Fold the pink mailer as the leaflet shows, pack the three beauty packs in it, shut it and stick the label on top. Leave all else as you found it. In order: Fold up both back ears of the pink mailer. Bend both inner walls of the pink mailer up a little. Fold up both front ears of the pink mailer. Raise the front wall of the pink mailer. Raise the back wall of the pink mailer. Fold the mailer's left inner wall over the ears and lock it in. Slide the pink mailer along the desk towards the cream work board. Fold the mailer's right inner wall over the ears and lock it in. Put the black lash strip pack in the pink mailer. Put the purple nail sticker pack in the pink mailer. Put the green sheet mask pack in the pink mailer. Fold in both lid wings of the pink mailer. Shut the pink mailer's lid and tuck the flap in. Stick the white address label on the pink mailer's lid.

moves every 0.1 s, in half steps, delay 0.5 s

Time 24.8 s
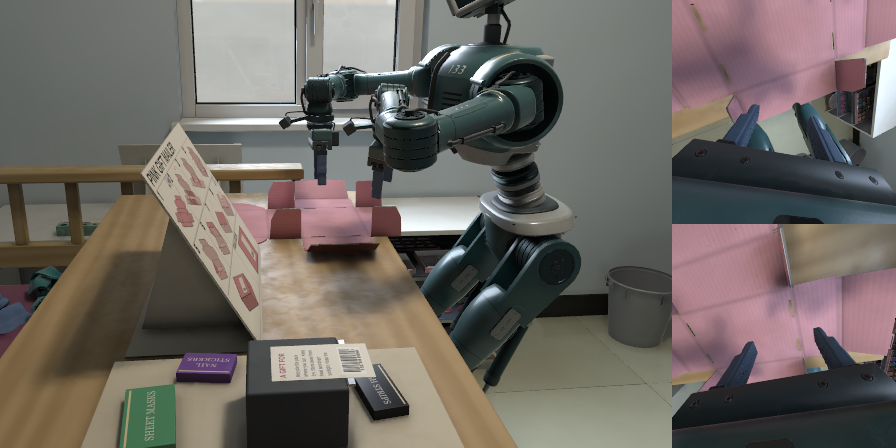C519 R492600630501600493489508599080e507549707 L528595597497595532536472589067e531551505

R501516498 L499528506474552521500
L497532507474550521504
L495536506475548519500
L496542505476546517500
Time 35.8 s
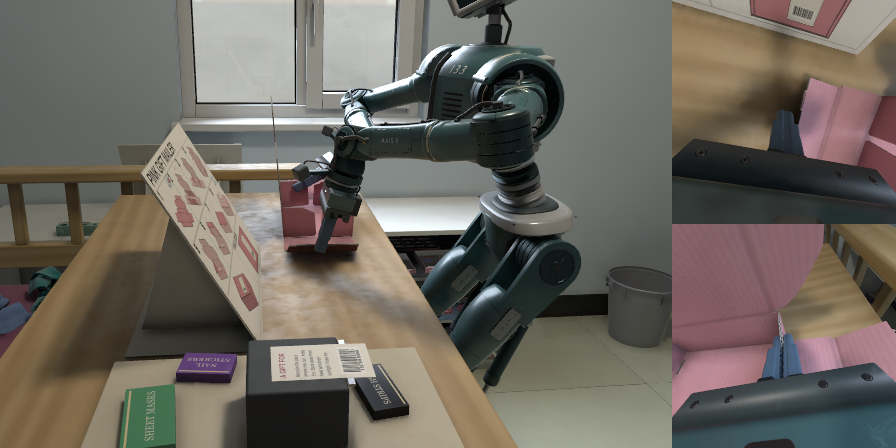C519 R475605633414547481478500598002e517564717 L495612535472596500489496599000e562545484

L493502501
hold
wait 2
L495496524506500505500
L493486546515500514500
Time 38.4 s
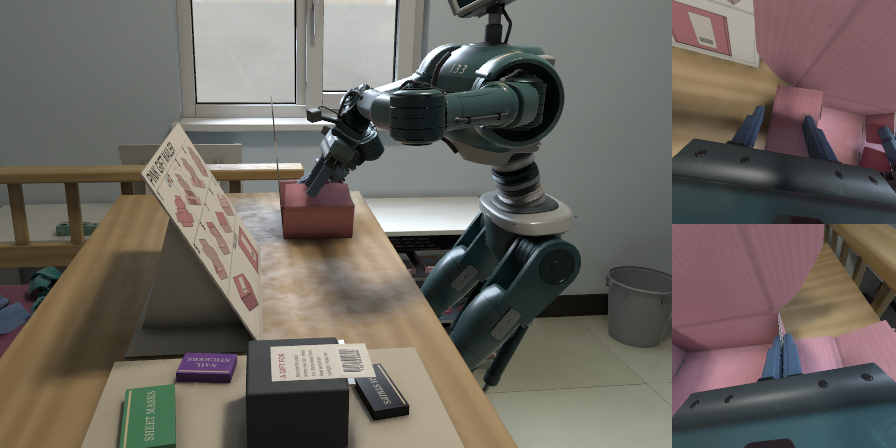C519 R475605633414547481479500598002e517564717 L488591574447585498489495599054e533540502

L494540499
L495540493500500500465
L494536484
L496534480501500498468
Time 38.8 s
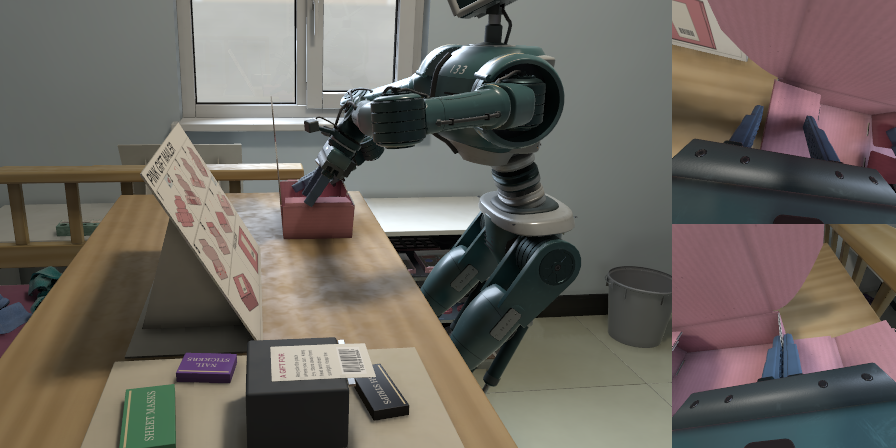C519 R475605633414547481479500598002e517564717 L486598581447585494489500599057e526543510

L495532482
L496532485
L497526492
L497518496
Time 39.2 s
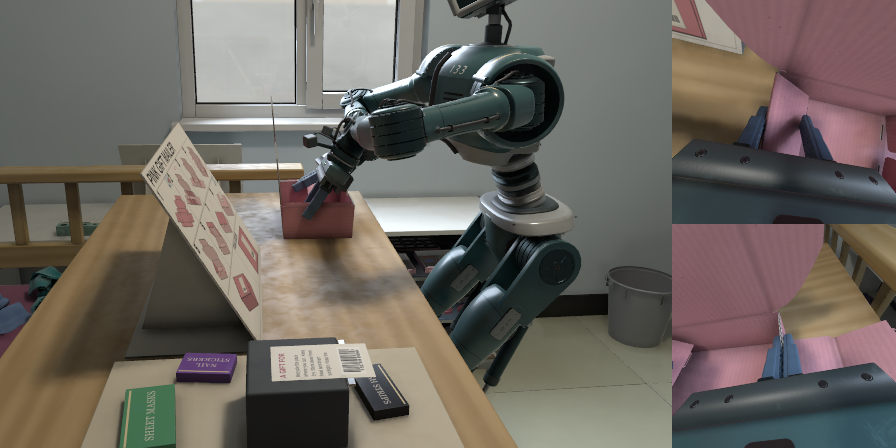C519 R475605633414547481479500598002e517564717 L485607580447585494489500599042e526548511

hold
L496510498498500499500
hold
hold
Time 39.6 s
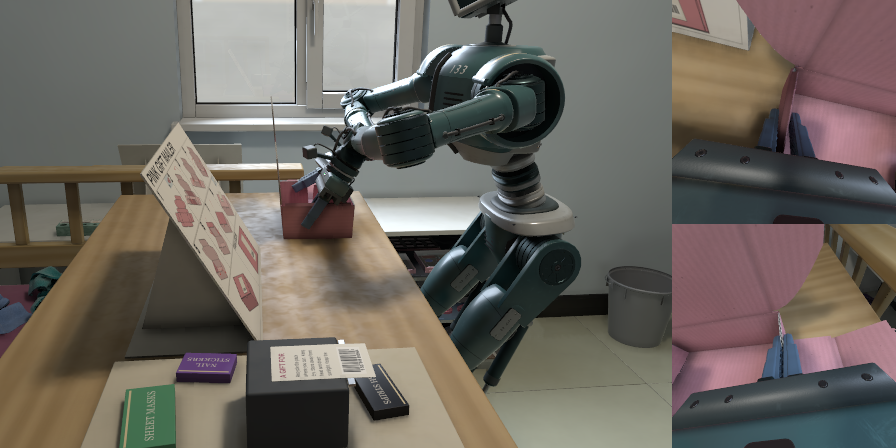C519 R475605633414547481479500598002e517564717 L485612577447584495489499599016e529551508

hold
L498506499499500497495
hold
L498504499501500498496
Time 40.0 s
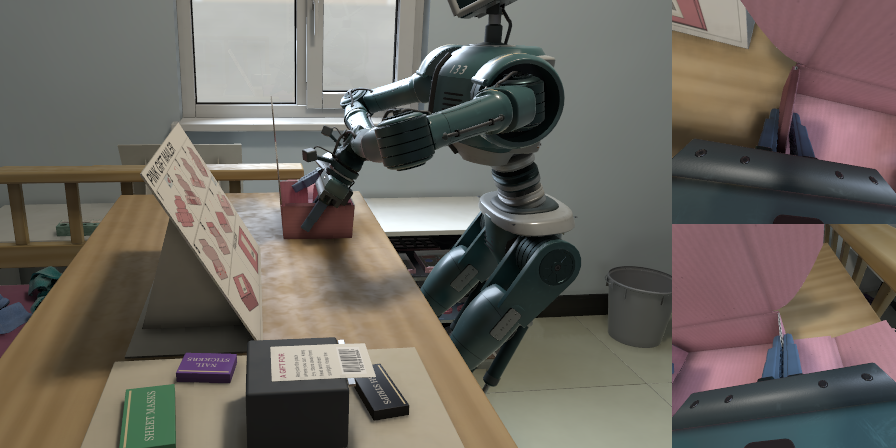C519 R475605633414547481479500598002e517564717 L485613577447584495489500599015e529551508

hold
L497504501
Le496492503
L497504501500500500497
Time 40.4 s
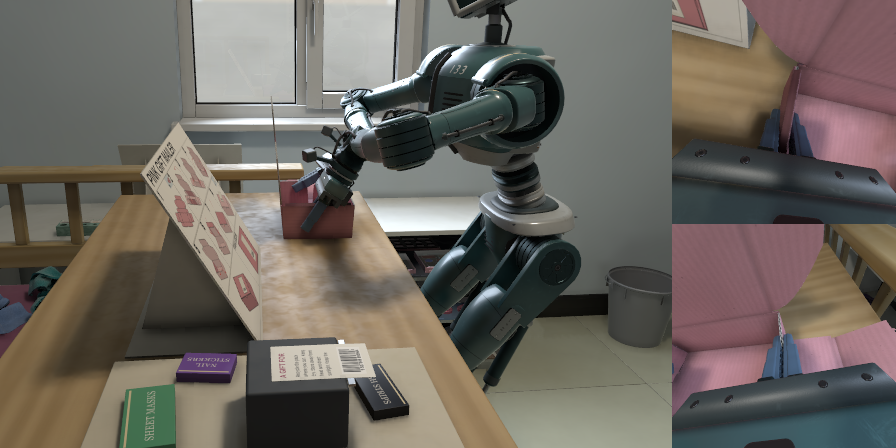C519 R475605633414547481479500598002e517564717 L485613576447584494489500599013e529551508

hold
hold
hold
L497512501
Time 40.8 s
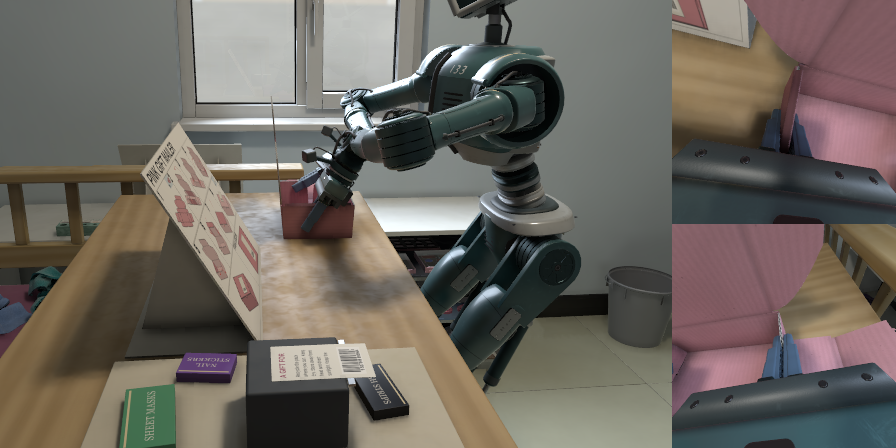C519 R475605633414547481479500598002e517564717 L485613576447585494489500599011e529551508

L498520499
L498528499
L498536499
L498538499
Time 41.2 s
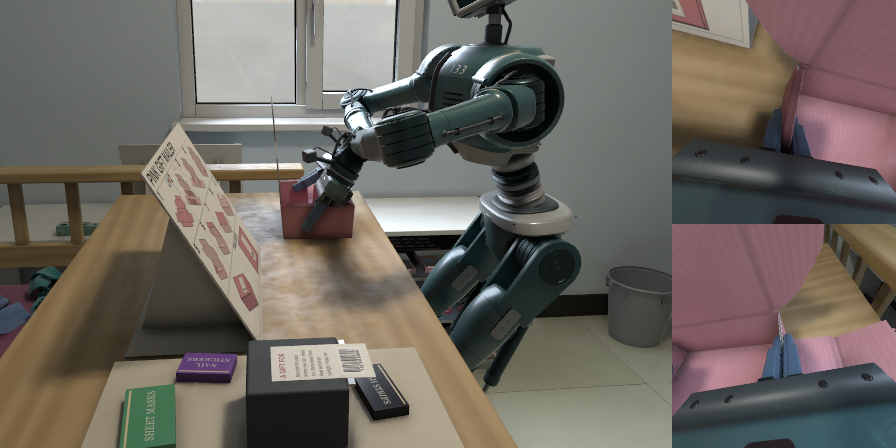C519 R475605633414547481479500598002e517564717 L485613576447584494489500599009e529550508

L498540499
L497542501
L497540501501500498508
hold
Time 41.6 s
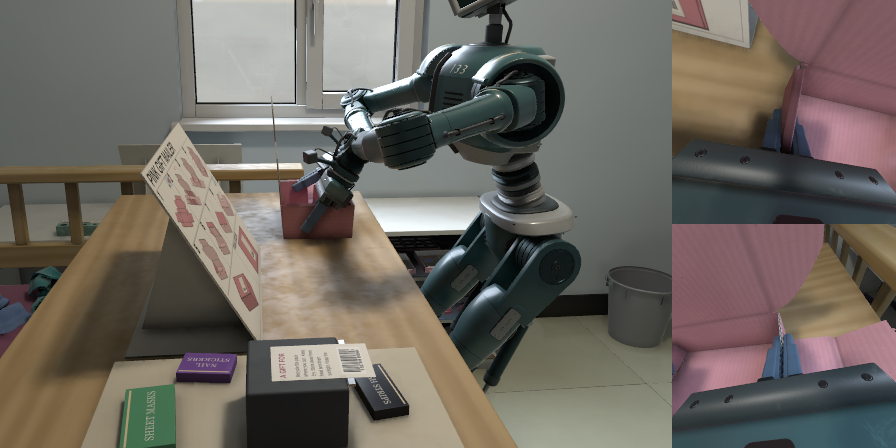C519 R475605633414547481479500598002e517564717 L485614576446584494489500599009e529551508

L496538498
L495536497499500502500
hold
hold
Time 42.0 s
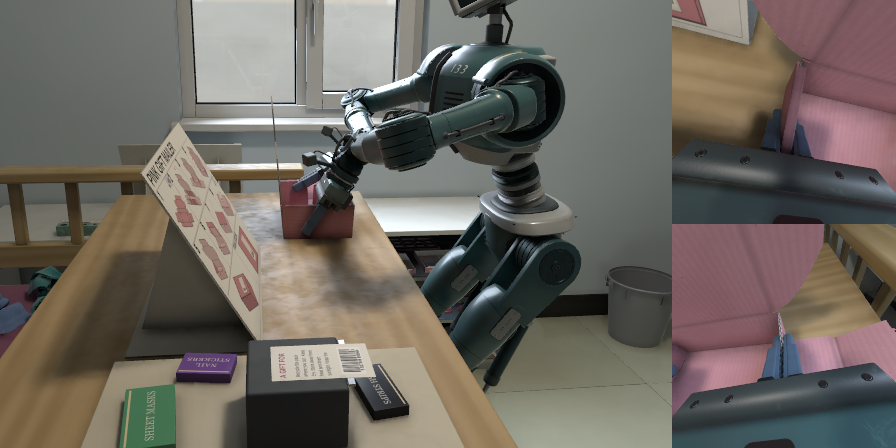C519 R475605633414547481479500598002e517564717 L485615576447585494489500599010e529552508

L493534497
hold
hold
hold
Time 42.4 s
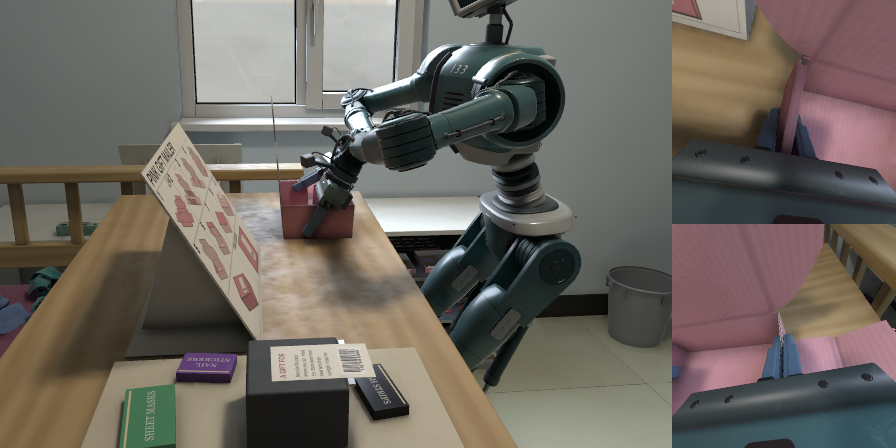C519 R475605633414547481479500598002e517564717 L486616576450586495489499599018e529552508

R497520501503500495505 L493522497497500507495
R497512501 L492512498
R497510501 L492510498497498507495
L492510498498498508496
hold
L493512501499500506497
hold
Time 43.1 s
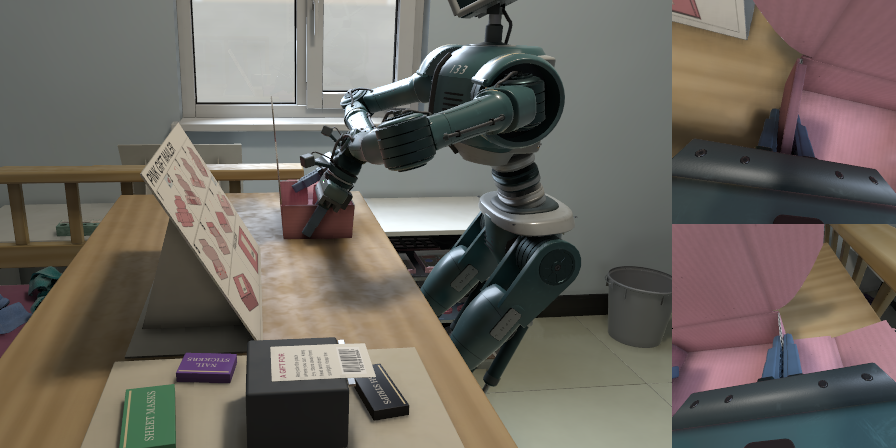C519 R475605634414547481479500598002e517564717 L486616576450587496490499599015e529552508

hold
B500501500
B500503500
B500506500
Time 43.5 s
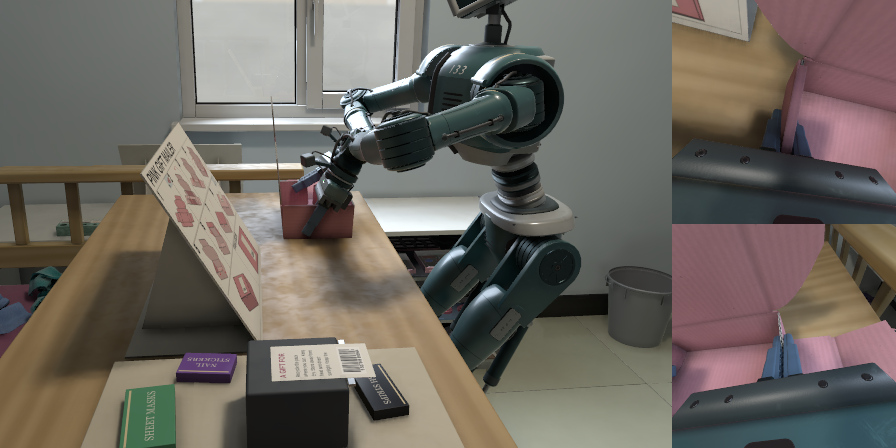C519 R475605634414548481479500598002e517564717 L486615576450586494489500599010e529552508

B499509500
B499513500
B499516500
B499519500
B499521500
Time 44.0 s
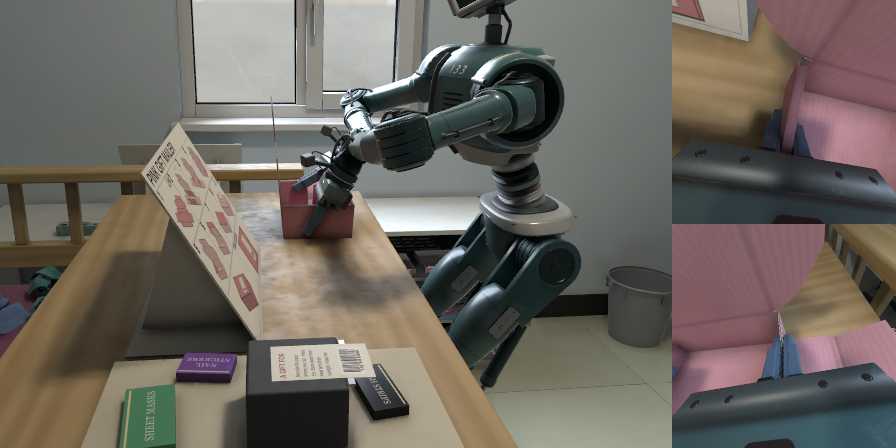C519 R475605633414548482480500598002e517564717 L486615576450586494489500599009e529552508

B499523500
B499526500
B499529500
B499531500
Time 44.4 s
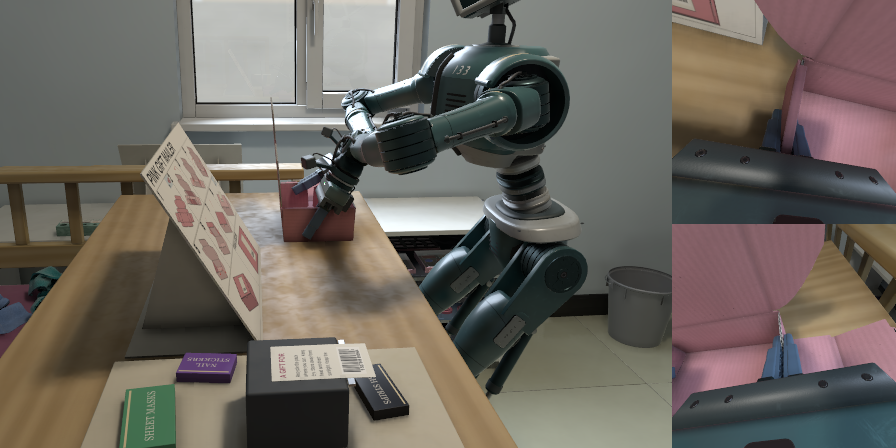C519 R475605629414548482480500598002e518564711 L486615571450586494488500599009e529552503

B499532500
B499534500
B499535500
B498536500
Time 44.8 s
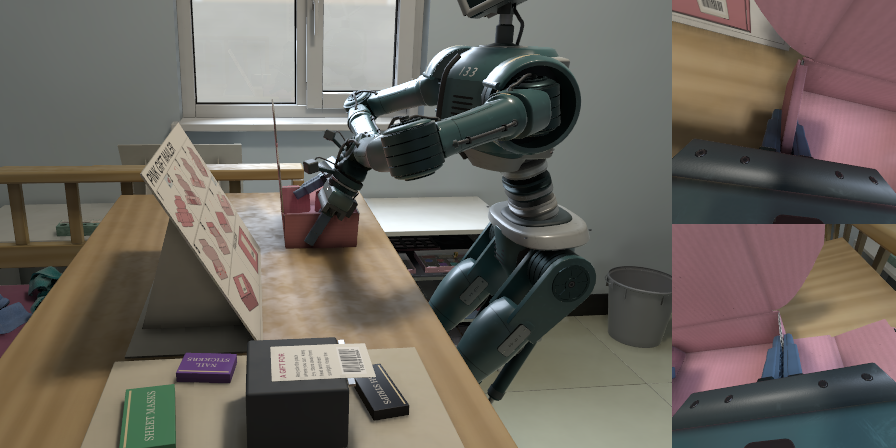C519 R477605619414548482480500598002e520564701 L488615561450586494488500599009e531552493

B498537500
B498539500
B499539500
B499539500
